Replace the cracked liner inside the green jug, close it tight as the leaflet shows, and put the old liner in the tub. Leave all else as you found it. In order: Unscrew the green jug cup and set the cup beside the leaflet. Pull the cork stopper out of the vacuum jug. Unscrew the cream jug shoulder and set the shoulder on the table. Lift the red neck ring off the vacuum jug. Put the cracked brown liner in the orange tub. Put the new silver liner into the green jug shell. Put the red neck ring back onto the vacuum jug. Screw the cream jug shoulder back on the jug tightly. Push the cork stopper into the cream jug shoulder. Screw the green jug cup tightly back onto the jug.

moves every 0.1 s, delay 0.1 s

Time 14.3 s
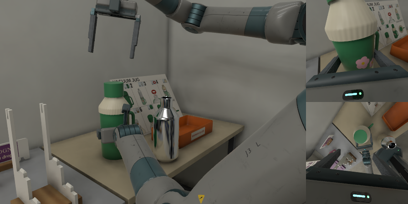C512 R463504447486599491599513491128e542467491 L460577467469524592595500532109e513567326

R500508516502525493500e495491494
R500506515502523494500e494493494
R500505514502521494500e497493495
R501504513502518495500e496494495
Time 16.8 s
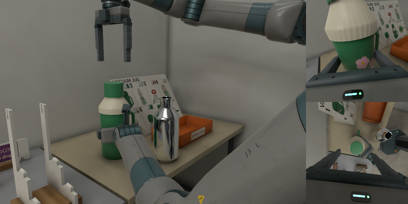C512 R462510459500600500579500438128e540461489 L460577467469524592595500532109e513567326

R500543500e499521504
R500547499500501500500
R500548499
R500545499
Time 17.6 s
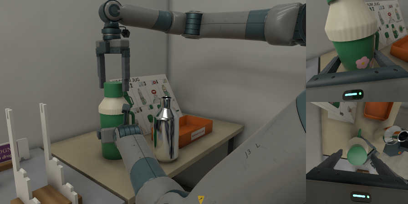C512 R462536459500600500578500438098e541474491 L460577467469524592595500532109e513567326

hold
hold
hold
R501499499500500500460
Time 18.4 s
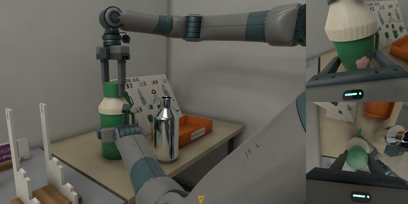C512 R462540459500600500578500438071e541477492 L460577467469524592595500532109e513567326

R501499499500500500490
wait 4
R501499498500496500500
R501499498500490500500
R501499498500480500500e498497498
R501499499500468500500
R500499499500454500500
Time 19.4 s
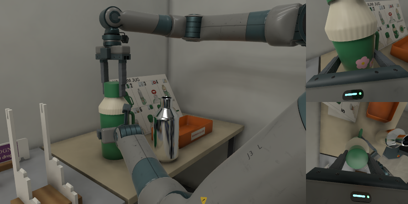C512 R462540459500600500585500447071e541477492 L460577467468524592594500533109e514568326

R500499499500441500500
R500499499500433500500
R501499499500430500500e499501499
R501498499500429500500
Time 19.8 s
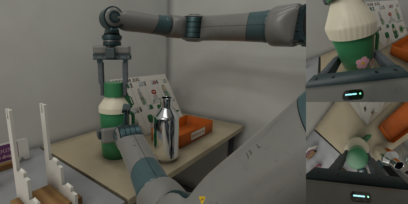C512 R462540459500600500600500507071e541477491 L460577467468524592595500533109e514568326

R501498499500429500500
R501498499500429500500
R500498499500429500500
R500498498500428500500e498500498
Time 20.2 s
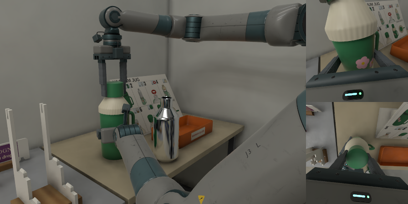C512 R462540459500600500566500575071e541477492 L460577467468524592595500533109e513567326

R500498498500428500500
R501499498500428500500
R501498498500429500500
R501498498500429500500e497500498
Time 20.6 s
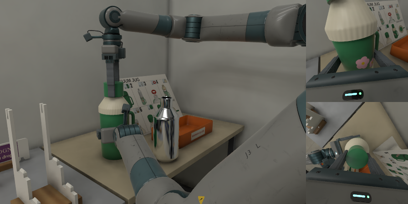C512 R462540459500600500494500600071e541477491 L460577467468524592595500532109e513568326

R500498498500429500500
R500498498500428500500
R501498498500428500500
R501498498500428500500e497502498
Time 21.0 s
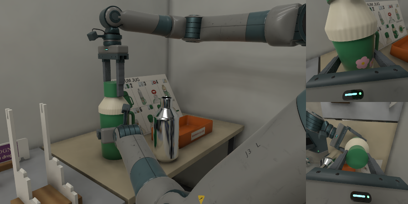C512 R462540459500600500425500567071e541477492 L460577467468524592595500532109e513567326

R501498498500429500500
R501498498500429499500
R501498498500429499500e496502497
R501498498500428499500
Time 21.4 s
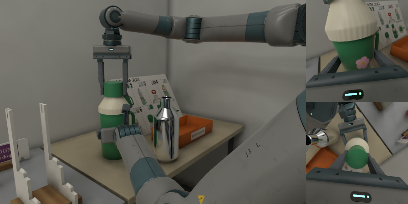C512 R462540459500600500400500495071e541478492 L460577467469524592595500532109e513567326

R501499498500428500500e499500499
R501499499500428500500
R501499499500429500500
R501498499500429500500
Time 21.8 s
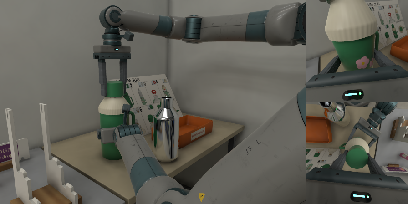C512 R462540459500600500433500425071e541478492 L460577467469524592595500532109e513567326

R501498498500430500500e496499497
R501498498500438500500
R501498499501450500500
R501499499501468500500
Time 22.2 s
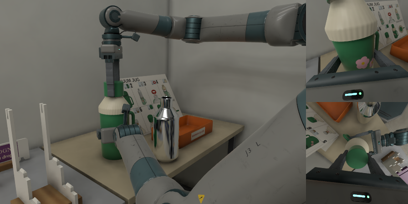C512 R462539459500600500500500400071e541478492 L460577467469524592595500532109e513567326

R501499499500483500500
hold
R501499499501498500514
hold
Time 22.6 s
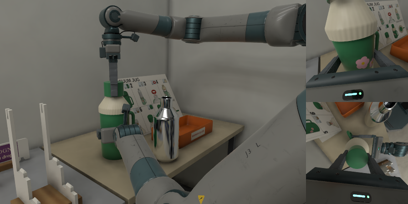C512 R462539459500600500521500402071e541478492 L460577467469524592595500532109e513567326

R501499499501502500500
R501498499500512500500
R501498499500526500500
R501499499500540500500
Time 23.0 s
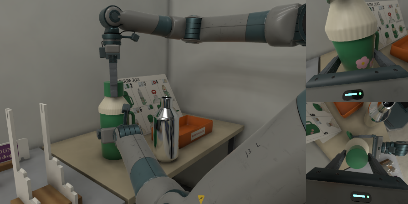C512 R462539459500600500515500401085e541478491 L460577467469524592595500532109e513567326

R501499498500550500500e498499498
R501499498500555500500
R500499498500556500500
R500498499500551500500
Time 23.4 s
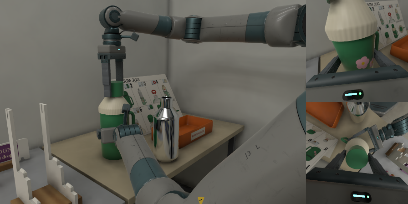C512 R462540459500600500463500407085e541478491 L460577467469524592595500532109e513568326

R500498499500543500500
R501499499500528500500
R501499499501515500500
hold
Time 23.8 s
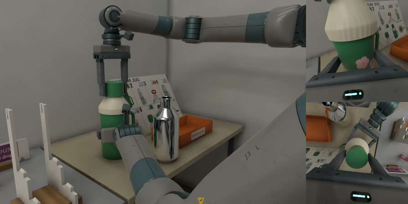C512 R462539459500600500427500432085e541478491 L460577467469524592595500532109e513568326

hold
hold
hold
R501499498500500500460
R501499498500500500460
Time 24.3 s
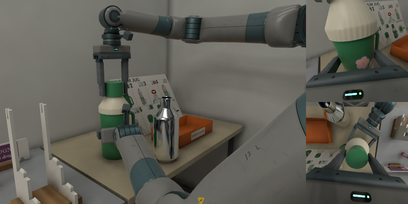C512 R462539459500600500425501434085e540478491 L460577467469524592595500532109e513568326

R501499498500500500460
R501499498500498500490
R501499498500490500490
R501498498500478500490e499499499
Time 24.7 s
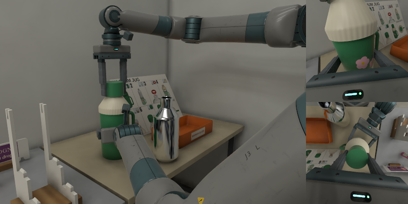C512 R462539459500600500425501433070e540478491 L460577467469524592595500532109e513568326

R501498498500463500500
R501498498500450500500
R501498499499442500500
R501498499499440500500e499499499
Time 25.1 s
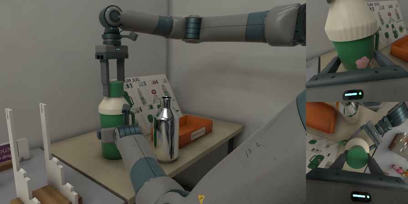C512 R462539459500600501458501409070e540478491 L460577467468524592595500532109e513567326

R501498498499447500500
R501498498500456500500
R501497499500472500500
R501496499500485500500
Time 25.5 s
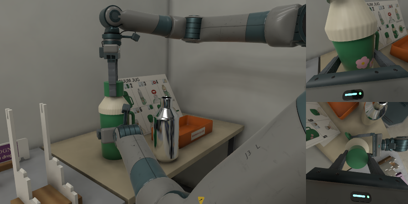C512 R462539459500600500513500401070e541478492 L460577467469524592595500532109e513568326

hold
hold
hold
hold
R500490498
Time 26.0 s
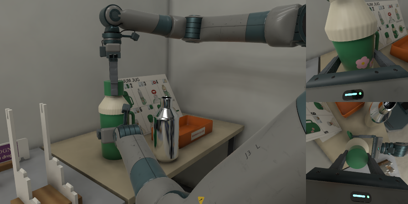C512 R462539459500600500521500402070e541478492 L460577467469524592595500532109e513568326

R500481498
R500471498
R502466499
R507463503500504500500
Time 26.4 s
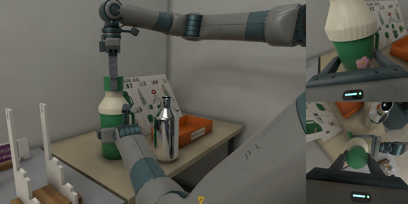C512 R462533459500600500521500402070e541476491 L460577467469524592595500532109e513568326

R514463508500509500500
R529473518500516500500
R542485528500522499500e537493526
R552499537500528499500
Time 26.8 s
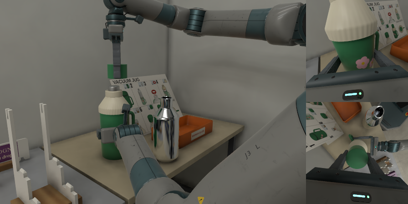C512 R467523462500600500511500401070e544471493 L460577467469524592595500532109e513568326

R556508542500532499500
R557514544500536499500
R556517546500539499500
R554519547500542499500
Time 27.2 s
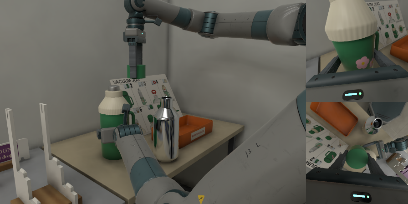C512 R484525476500600500475500403070e560472504 L460577467469524592595500532109e513567326

R553520548500544500500e558510522
R551520549500546500500
R551521549501547500500
R550522550500549500500
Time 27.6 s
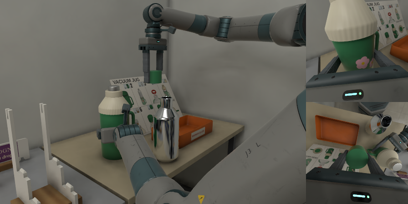C512 R500532492500600500433500426070e580476512 L460577467469524592595500532109e513567326

R549523551500550499500
R548523552500551499500
R546523553501551499500
R545524553501551500500
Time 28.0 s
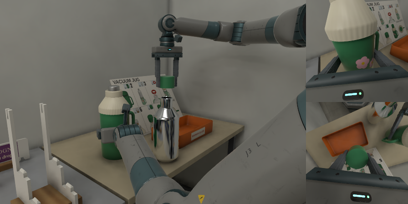C512 R515540509500600499404500472070e598479516 L460577467469524592595500532109e513567326

R544524553501551500500
R544526554501551500500
R542527554501550500500
R541530554501549500500
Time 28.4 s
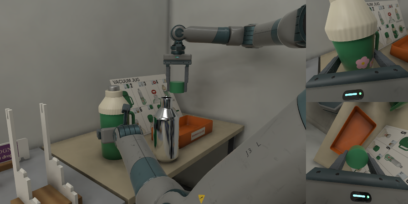C512 R529548526500600500404500528070e612482517 L460577467469524592595500532109e513567326

R540532553501548500500
R539534552501546500500e518503499
R537537551501544500500e513503499
R536540549501542500500
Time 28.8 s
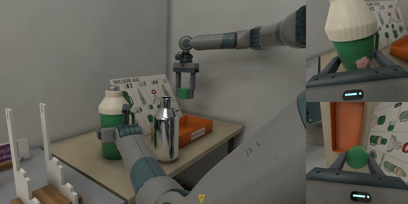C512 R541559543500600499431501573070e621484516 L460577467469524592595500532109e513567326

R534544547501540500500
R532549544501537500500
R529552540501533500500
R525551533501528500500
